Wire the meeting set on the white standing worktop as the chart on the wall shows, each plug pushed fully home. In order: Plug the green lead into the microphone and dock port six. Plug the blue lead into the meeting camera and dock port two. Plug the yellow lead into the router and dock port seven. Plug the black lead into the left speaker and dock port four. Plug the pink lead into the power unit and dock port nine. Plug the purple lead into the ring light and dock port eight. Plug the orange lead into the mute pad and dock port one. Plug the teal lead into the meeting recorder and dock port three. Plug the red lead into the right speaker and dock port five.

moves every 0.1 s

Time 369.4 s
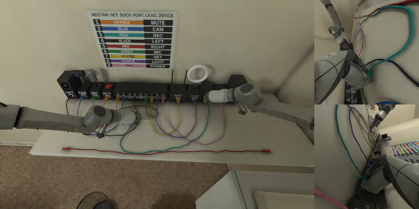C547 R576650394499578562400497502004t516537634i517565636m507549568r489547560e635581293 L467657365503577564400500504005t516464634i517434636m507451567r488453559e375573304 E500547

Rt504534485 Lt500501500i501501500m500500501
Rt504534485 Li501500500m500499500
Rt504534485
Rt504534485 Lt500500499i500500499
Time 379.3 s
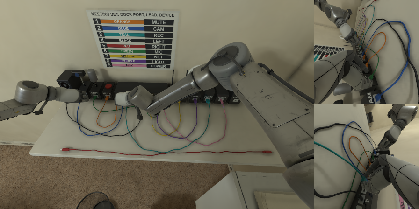C547 R459645384504577564400501505003t516537633i519565635m507547570r489545562e555557334 L399640384500577564400500500013t515470634i516428635m507453580r489457572e357571275 E500547

R501513523500497501500t503528488r500501498 L502501503501503500500
R502511515t503528488 L500500502501502500500
R502508508t503528488m500501499r500502499 L501500501500502500500
R502505505t503524490i502475489
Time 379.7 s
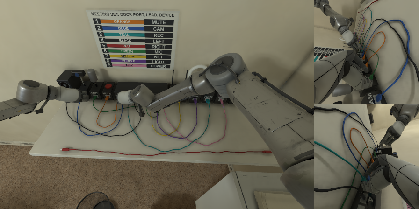C547 R460650391503577564400500504004t516537633i520565635m507549568r489546560e555564333 L399641385503577564400500503013t515470634i516428635m507453580r489457572e358572277 E500547

Rt503516494i501482493 L502500500
R501500500t502511497i496487495
Rt503511497i490487495
Rt504512497i498488496
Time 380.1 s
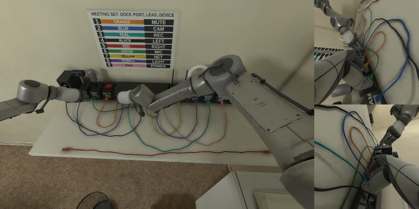C547 R459650391502577564400500504006t516535634i518565635m507549568r489547560e554565333 L399641386503577564400500503013t515470634i516428635m507453580r489457572e358572277 E500547

Rt504514496
Rt504514496
Rt504513496
R501499502501503503500t504513496
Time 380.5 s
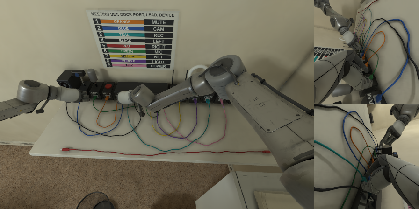C547 R459650391502577564400500504005t516536634i517566635m507549567r489547560e554565333 L399641386502577564400500503013t515470634i516428635m507453580r489457572e358572277 E500547

R501499506502505505500t504513496
R501499506502504505500t504514495i502486495
R501498504501502502500t504513496i502488496
R501498502t504513496
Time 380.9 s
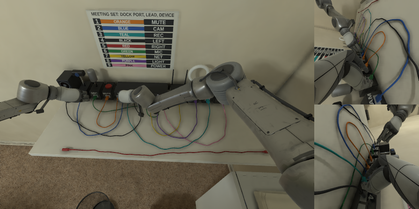C547 R459650394502576565401495509005t516536634i517566635m507549567r489547560e556570332 L399641386502577564400500503013t515470634i516428635m507453580r489457572e358572277 E500547

R501498501t504513496
R501499502t504513496
R501499502t504513496
R502499501t504512496
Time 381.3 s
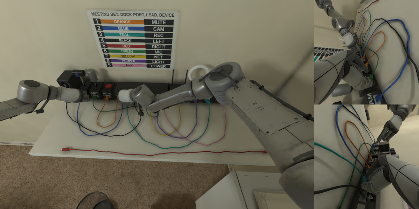C547 R459650395502576565401495509005t516536634i517566635m507549567r489547560e555570332 L399641386502577564400500503013t515470634i516428635m507453580r489457572e358572277 E500547

R502499501t504514496i502486496
Rt504517494i502483494
Rt505520493i503480492
Rt505523492i504477491
Rt506529487i506471486
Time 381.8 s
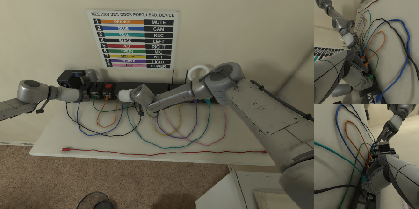C547 R459650395502576565401495509005t516537633i517566635m507549567r489547560e555571332 L399641386502577564400500503013t515470634i516428635m507453580r489457572e358573277 E500547

R502499502t506532486i506469485
R502499503
R502499503
R502500504
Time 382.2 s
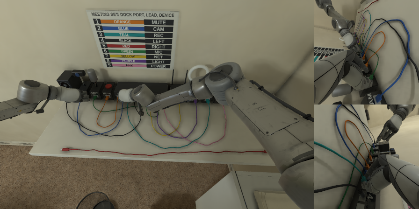C547 R459650396502576565401495509004t516537633i517565635m507549567r489547560e555571333 L399641386502577564400500503013t515470634i516428635m507453580r489457572e358573278 E500547

R502500505
R503501506
R503501506
R503501507
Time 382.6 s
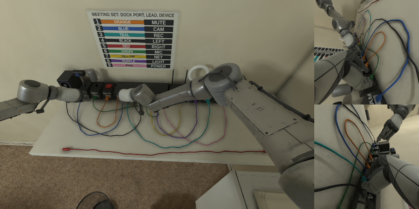C547 R459650397502576565401495509004t516537633i517565635m507549567r489547560e555571333 L399641386502577564400500503013t515470634i516428635m507453580r489457572e358573278 E500547

R503500508 L501499500
R503501509
R503501509
R503502508
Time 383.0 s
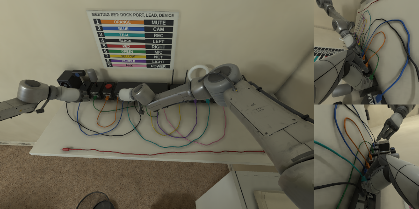C547 R459650398502576565401495509004t516537633i518565635m507549567r489547560e554572333 L399641386502577564400500503013t515470634i516428635m507453580r489457572e358573278 E500547

R503501508
R503501509t503531486i505468485
R504501510t503531486
R504501510t503532486
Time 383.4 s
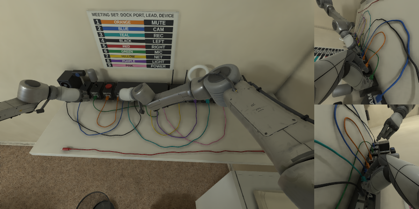C547 R459650399501576565400495508004t516536633i519564635m507549567r489547560e554572333 L399641387502576564400500503013t515470634i516428635m507453580r489457572e358573279 E500547

R503501509t504532486
R503501508t504532486
Rt504532486
Rt504532486
Rt504532486
Rt504532486
R503501507t502519494i502482493 L501499499t501497500i500502500
R503500505t500502500i500498500 L501499496500498500500t500497499
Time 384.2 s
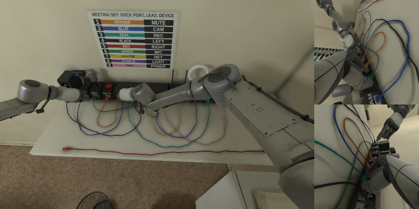C547 R459650399501576565400495508005t516536634i519564635m507549567r489547560e554572333 L399641386502577564400500503012t515469634i516429635m507453580r489457572e358573279 E500547

R502500503t500499500i500501500 L501499493500495500500t501487497i502512497m500500498r500500498
R502499500 L501498490500493500500t500499500i500502500m500499500r500500499
R501497496t500500499i500500499 L502496487500492500500t500497499i500504499
R501494495t500500499i500501500 L502495484500490500500t500490497i501510497m500500498r500499498
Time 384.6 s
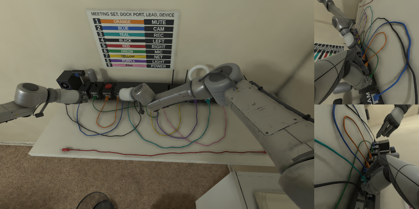C547 R460650397502576565401495509008t516534634i518567635m507549567r489547560e555571332 L399640381496577564400501492003t516463633i517435634m507453580r489457570e356570272 E500547

R501489492 L502495481500489500500t499502501i499498501m500500501r500500501
R501483486t500499500i498502500m500498509r500497508 L502495481501489500500t500496499i501503499m500500499r500500499
R503478479t500503500i499498499m500498512r500497510e505475504 L501495482501489500500t498509503i498492503m500500502r500500502
R509474472500502500500t500507499i499493498m500499507r500498506e508468505 L501496483500489500500i499495501r500500501
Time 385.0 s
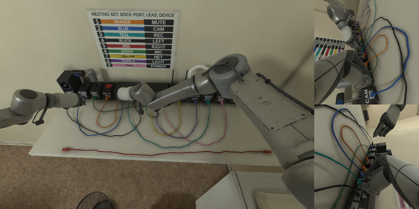C547 R460644393502575566401495509007t516534633i517568635m507547575r489544567e557565333 L399639375486576563402501478000t517461633i518438634m507453579r489457570e352564266 E500547

R520474470500505500500t499497501i499502500m499500505r500499505 L502496483500488500500
R533482471499509500500t500501500i500499500m499500502r500500502 L503496483500488500500t500502500
R544490474499511500500t499495501i499505501r500500502 L502496483500488501500
R549497477499512499500m500500501r500500501e530490498 L502497483500489501500
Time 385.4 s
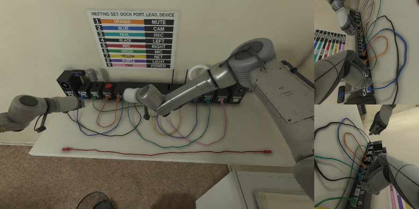C547 R474636380509576565402494521006t516534634i517567635m506547580r489544571e568554334 L399638368474576559409500460008t516466634i517433635m507453580r489457571e351555265 E500547

R550499479499513499500i499503501e528491497 L502496483500489500500
R550500479499513499500e528492496 L501497483500488500500
R550499479499513499500e529495495 L500497483500488500500
R551500479500514499500e529498494 L501498482500488500500
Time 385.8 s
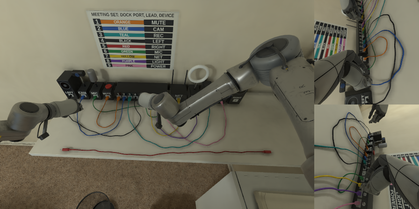C547 R492636373519576562407495536009t516532634i516569635m507547580r489543571e581552332 L398638362466577555415500447008t516466634i516432635m507453580r489457571e351549264 E500547

R551499480500514499500e528498493 L502497483500488500500e501491502
R551500479499513499500e528499491 L501498483500488501500e502495503
R550499480499513499500e528499490 L501496484500488501500e500495501
R551501480499514499500e528501489 L501499482499489500500e500499500
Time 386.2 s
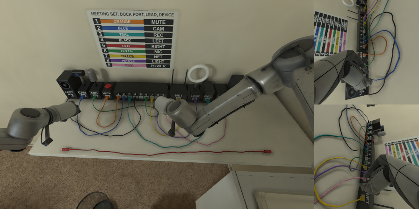C547 R515636364532577556416495555009t516532634i516569635m507547580r489543571e594551328 L398636354456577547427500431008t516466634i516432635m507453580r489457571e351546263 E500547

R551500480500514499500e528500488 L501497483500489500500
R551500480500513498500 L501498483500488501500
R551500479499513498500 L501498483500488501500
R551500480499513499500e531500483 L502498483500488501500
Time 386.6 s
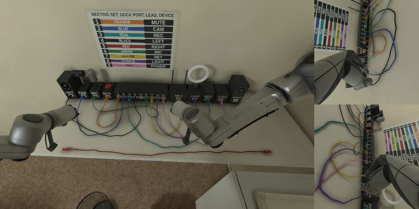C547 R536636356542577548428496569009t516532634i516569635m507547580r489543571e607551322 L397636347449577539440500420008t516466634i516432635m507453580r489457571e351546263 E500547

R551500482499513499500e529498481 L502499486500488500500
R551501486499514499500e529497481 L502499493500488500500
R551501491500514499500e528498479 L501499499500488501500
R551501496500513499500e528496477 L502499501500488501500
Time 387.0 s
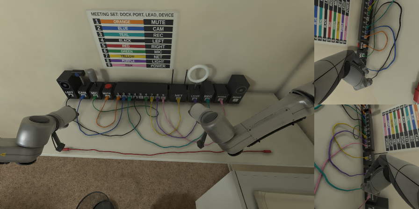C547 R557636351550577539442497581009t516532634i516569635m507547580r489543571e620550314 L397636344443577529454500411008t516466634i516432635m507453580r489457571e351548266 E500547

R551499498499513499500e527492476 L501499501500488501500
R552500497499513499500e525490476 L502499499500488500500
R552500494500513499500e523492475 L502499498500488500500
R551500491500513499500e526499470 L501499497500488501500
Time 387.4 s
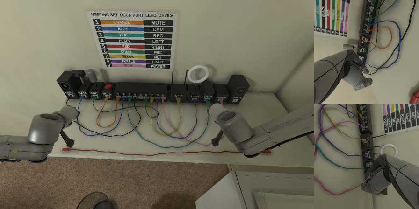C547 R578636349557577529457498590009t516532634i516569635m507547580r489543571e631547303 L397636344439577519470500405008t516466634i516432635m507453580r489457571e353551272 E500547

R550500489500513500500e526504466 L500499496500489501500
R550500488500513500500 L501500494501489501500
R550500486500513499500 L501503491501488500500
R550500483499513499500 L500507489500488500500
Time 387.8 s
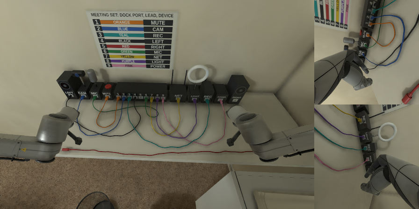C547 R599637344562577517475499597009t516532634i516569635m507547580r489543571e642546289 L397637341437577509487501401008t516466634i516432635m507453580r489457571e354555276 E500547

R549500480499513499500e517489469 L499510487500489501500
R549499478500512499500e515488468 L499515483500491501500
R548502474500512499500e513492468 L499517478500494500500
R545509469500512500500e513499467 L499516472500497500500
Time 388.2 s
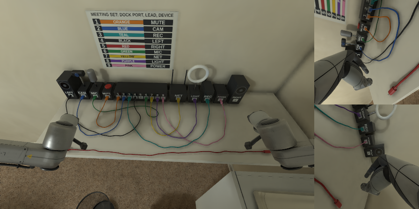C547 R617637336564577507490499599009t516532634i516569635m507547580r489543571e649542274 L396642335436577502497501400008t516466634i516432635m507453580r489457571e356560278 E500547

R536517466499510500500e511507472 L499515471
R522522467500506499500e507512484 L499512476
R510524473500503499500e504511496 L499510482
R503520482 L499508488
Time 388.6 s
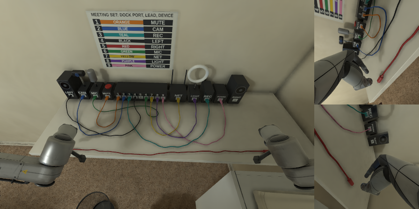C547 R627646323564577500500500600009t516532634i516569635m507547580r489543571e652545267 L396648325436577502498501400008t516466634i516432635m507453580r489457571e354564276 E500547

R500514490 L499506492
R499510494 L499504494
R499506497 L499503495
hold
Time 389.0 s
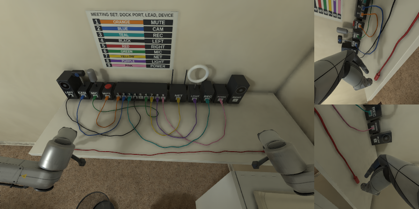C547 R627650320564576500500500600009t516532634i516569635m507547580r489543571e652549268 L396650322436577502498500400008t516466634i516432635m507453580r489457571e354566274 E500547

L500500498
hold
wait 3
L499499499
R499499499 L498500499
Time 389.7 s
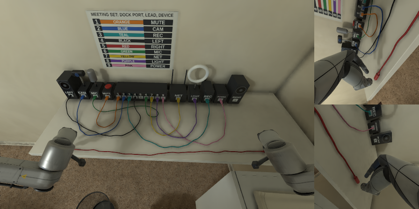C547 R627650320564576500500500600009t516532634i516569635m507547580r489543571e652549268 L396650322436577502498500400008t516466634i516432635m507453580r489457571e354566274 E500547

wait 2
L500499499
hold
R499502499i500499500 L500502499
R499508498t500504499i501495499m500500499r500500499 L500508498
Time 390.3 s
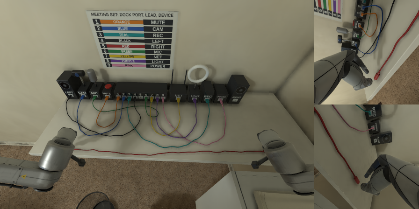C547 R627651321564576500500500600009t516532634i516569635m507547580r489543571e651549268 L395650323436577502498500400008t516466634i516432635m507453580r489457571e354566274 E500547

R500513498t500500501i500499500m500501500r499500500 L500513498e503507505
R500514499t500501500i500498500m500501500r500500499 L500514498e504507506
R500513499t500505499i500494499m500500498r500500498 L500513499
R500511499t500501500i500501500m500499500r501500500 L500511498499500500500
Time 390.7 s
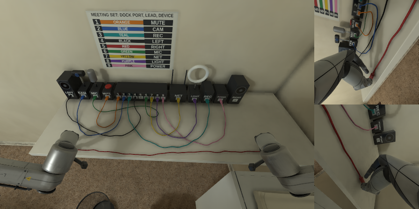C547 R627657320564576500500500600005t516535634i517565635m507548579r489543570e651553271 L395656322436577502498500400008t516466634i516432635m507453580r489457571e355569276 E500547

R500507499t500499500r500500501 L499508498
Rm500500502 L500503499
hold
Rt499497501i499504501
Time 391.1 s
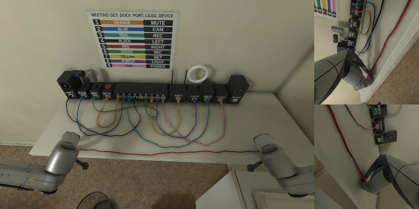C547 R627658321565576500500500600005t516535634i517565635m507547580r489543571e650555272 L395658322436577501498500400008t516466634i516432635m507453580r489457571e356571276 E500547

hold
Ri499505501
Re503507491 Le500500501
Re506513483 Li500500501e500500501
R500502498t500498501e506515481
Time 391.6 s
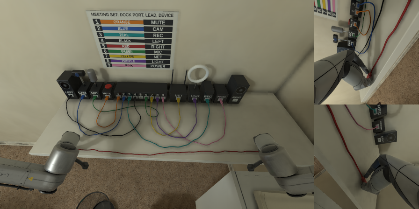C547 R627658321565576500500500600008t516534634i516568635m507547581r489543571e652556269 L396658323436577501498500400008t516467634i517433635m507453580r489457571e356570277 E500547

R500502498500500501500e505515481 Li500499501
Re505514481
Ri500502501e504516481
Re503517482 Li500498500
